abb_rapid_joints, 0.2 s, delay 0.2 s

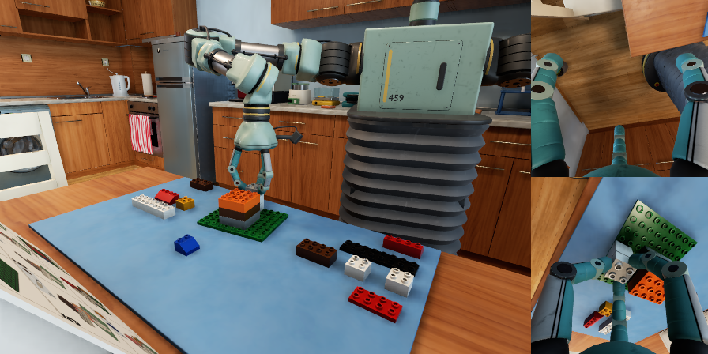R joints 110 69 -124 132 -123 87 -135, 357 -332 823, 4 -1 -100, 99 -15 4, 27, tips 0 -19 144, 20 10 145, -21 11 145. L joints 112 50 -96 95 -118 124 -87, 496 301 1010, 0 0 -100, 0 -100 0, 142, tips 0 82 147, 71 -41 147, -71 -41 147. Torso joints 276. Base. Camera 945 -98 1050, -90 -32 -31, -34 94 0
T_ROB_R: MoveAbsJ [110.1,69.5,-123.7,131.9,-122.8,87.4,-135.2], vmax, fine, tool0;
T_ROB_R: g_MoveTo 27.1;
T_ROB_R: Set_thumb [0.0,-18.7,144.2];
T_ROB_R: Set_index [20.3,10.3,145.3];
T_ROB_R: Set_middle [-20.5,10.9,145.1];
T_ROB_L: MoveAbsJ [111.9,49.8,-95.9,95.0,-118.0,123.6,-87.2], vmax, fine, tool0;
T_ROB_L: g_MoveTo 142.1;
T_ROB_L: Set_thumb [0.0,82.0,146.6];
T_ROB_L: Set_index [71.1,-41.1,146.5];
T_ROB_L: Set_middle [-71.1,-41.0,146.5];
Set_torso [276.2];
Set_base [0.0,0.0,0.0];

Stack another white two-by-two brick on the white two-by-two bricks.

T_ROB_R: MoveAbsJ [108.4,69.1,-124.1,131.3,-123.6,85.9,-134.5], vmax, fine, tool0;
T_ROB_R: g_MoveTo 11.8;
T_ROB_R: Set_thumb [0.0,0.5,133.0];
T_ROB_R: Set_index [-8.8,-4.7,125.9];
T_ROB_R: Set_middle [8.5,-5.1,125.9];
T_ROB_L: MoveAbsJ [111.8,49.5,-96.0,94.6,-118.0,123.6,-87.4], vmax, fine, tool0;
Set_base [0.0,0.1,0.0];
